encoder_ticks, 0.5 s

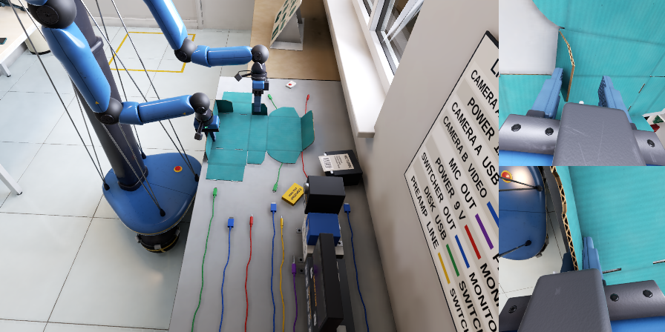R joints -28 0 97 10 -88 -77, 400 0 757, 4 22 -97, 96 25 9, 7. L joints 6 14 87 18 -98 12, 538 197 810, 8 -29 -95, 25 -92 30, 51. Torso joints 676. Base. Camera 860 -898 1720, -20 63 -75, 95 32 1
1729,2043,3146,2165,1045,1176,7,2118,2211,3034,2249,934,2187,51,676,0,0,2048

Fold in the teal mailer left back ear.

1736,2045,3134,2177,1050,1164,0,2043,2233,2919,2212,1038,2231,40,676,0,0,2048
